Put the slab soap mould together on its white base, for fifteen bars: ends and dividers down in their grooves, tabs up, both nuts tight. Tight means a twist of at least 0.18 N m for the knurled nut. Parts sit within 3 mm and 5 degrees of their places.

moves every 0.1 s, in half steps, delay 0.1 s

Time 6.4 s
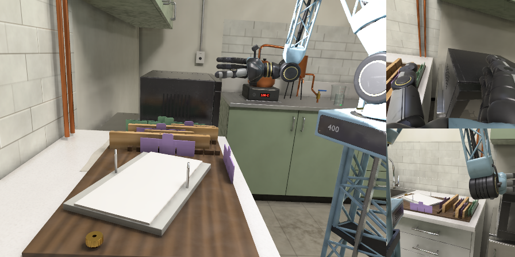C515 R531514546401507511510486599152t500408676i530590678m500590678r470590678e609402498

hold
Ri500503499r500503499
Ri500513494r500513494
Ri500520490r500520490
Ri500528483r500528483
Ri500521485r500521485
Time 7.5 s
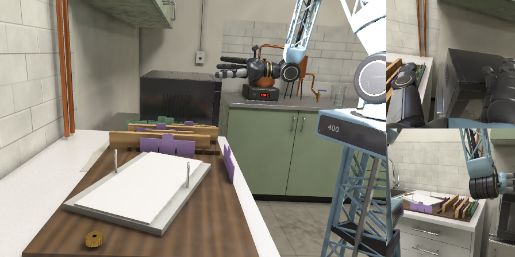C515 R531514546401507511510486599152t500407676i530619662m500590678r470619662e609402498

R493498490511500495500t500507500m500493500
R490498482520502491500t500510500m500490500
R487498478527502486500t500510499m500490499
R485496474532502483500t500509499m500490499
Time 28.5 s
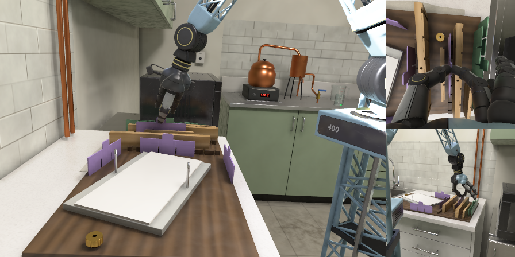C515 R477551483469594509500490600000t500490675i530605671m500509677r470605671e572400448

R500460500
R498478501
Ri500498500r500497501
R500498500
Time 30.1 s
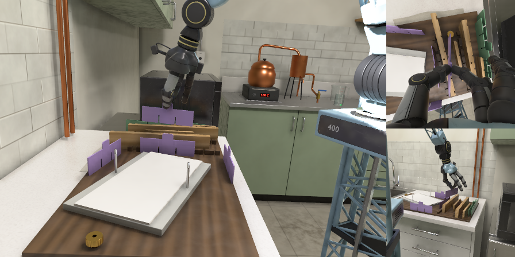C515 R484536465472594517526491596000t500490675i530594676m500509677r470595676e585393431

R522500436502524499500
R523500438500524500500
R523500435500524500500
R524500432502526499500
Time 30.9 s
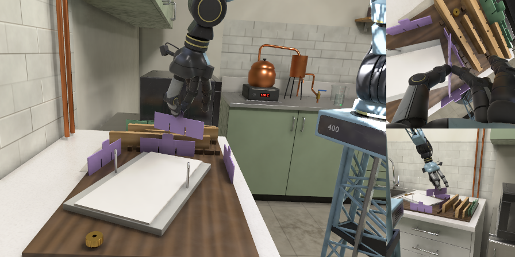C515 R494536437480594526559490580000t500490675i530594676m500509677r470595676e592393409

R532500402500536500500e518510449
R535500400500538500500
R536500397499540498500
R533500407501536497500
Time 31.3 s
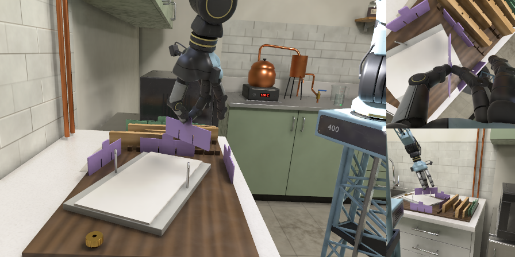C515 R502536418487594531577490562000t500490675i530594676m500509677r470595676e597394398

R525502424501530497500
R521502439499524498500e510516454
R519500443499522498500e518522439
R521500442500522500500e528532417
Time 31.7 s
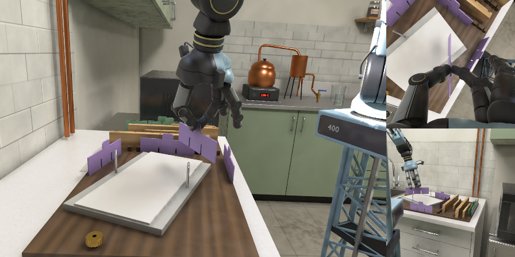C515 R507537403495594533589489545000t500490675i530594676m500509677r470595676e599398388

R521500439500524500500e533542404
R523500438500524500500e537550399
R523502438501524497500e539558395
R523502435502526499500e540570392
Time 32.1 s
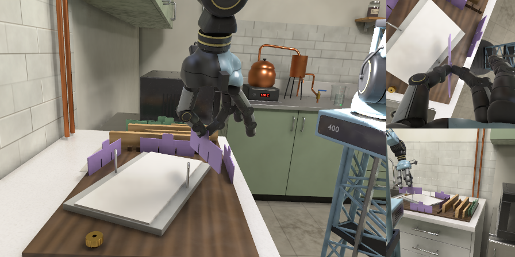C515 R511536390500594533595489530000t500490675i530594676m500509677r470595676e606405370

R522504434502526499500e543580390
R522510436500524500500e539586395
R519520443499522498500e532592402
R518530449499520498500e526598411
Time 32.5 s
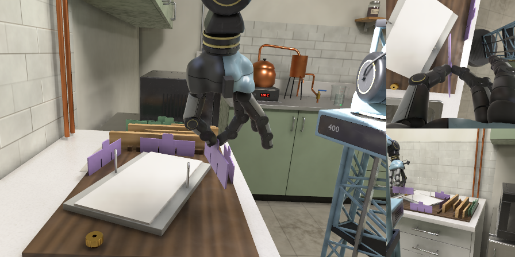C515 R516538377506594533599489513000t500490675i530594676m500509677r470595676e615420348

R515544455499518498500e519600419
R514560464500516500500e510596430
R508566477500512500500e502588443
R505562489e500580454
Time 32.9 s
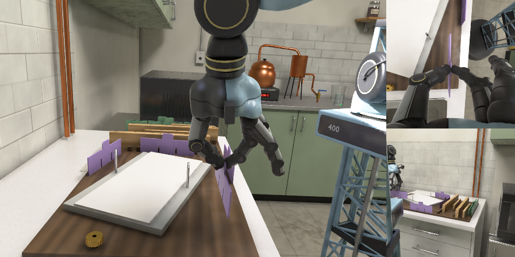C515 R519547368510594532599489501000t500490675i530594676m500509677r470595676e619440331

R501542497e498558470
R500520500e497530485
hold
R501500502
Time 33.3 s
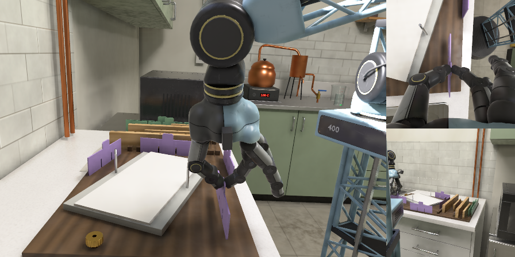C515 R519555367511594532599489499000t500490675i530594676m500509677r470595676e619452324

hold
R500502500
R500508500e498512494
R501514502497500499500e499524488
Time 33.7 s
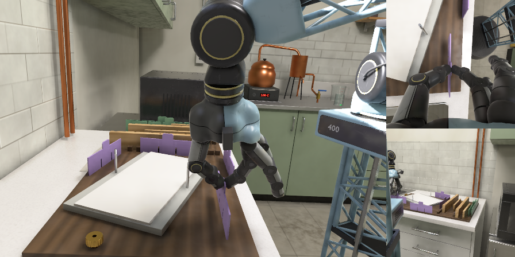C515 R520555367511594532599489499000t500490675i530594676m500509677r470595676e620452324

R501516502e501532484
R501514502e503530486
R500512500
R500510500
